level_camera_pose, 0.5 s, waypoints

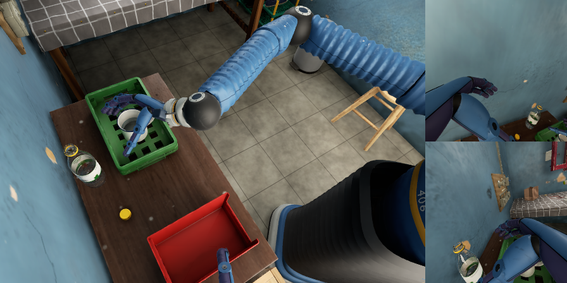R -197 580 342, -74 54 -39, -49 -3 87, 116, tips 15 -27 139, 23 110 142, 6 111 142, -11 111 138. L -14 379 -1, -43 58 70, 87 3 50, 116, tips 15 27 139, 23 -111 142, 6 -111 142, -11 -111 137. Camera 1595, 7 87 48, 100 -8 0
R451645335426554461451497587116t500500500i500500500m500500500r500500500 L496595250457558570587503550116t500500500i500500500m500500500r500500500

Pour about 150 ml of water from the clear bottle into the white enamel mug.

done
